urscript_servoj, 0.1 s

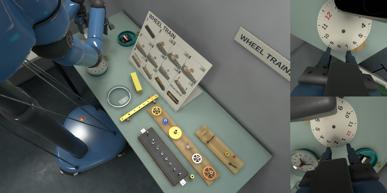R joints -36 26 77 6 -101 -63, 488 106 75, -3 11 -99, 98 18 -1, 50. L joints 0 7 105 -8 -113 -82, 463 240 77, -3 13 -99, -98 -18 1, 50. Torso joints 758. Base. Camera -69 -659 955, 37 29 -88, 60 -80 -1
servoj([-0.6232, 0.4508, 1.3482, 0.1059, -1.7542, -1.1024]) # right
rq_move(119) # right
servoj([-0.0085, 0.1184, 1.8293, -0.1365, -1.9730, -1.4343]) # left
rq_move(119) # left
set_torso([0.758])
set_base([0.000, 0.000, 0.0000])

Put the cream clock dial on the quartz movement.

servoj([-0.5480, 0.5017, 1.2715, 0.0834, -1.7401, -1.2017]) # right
rq_move(120) # right
servoj([-0.0621, 0.2116, 1.7154, -0.0886, -1.9462, -1.3515]) # left
rq_move(120) # left
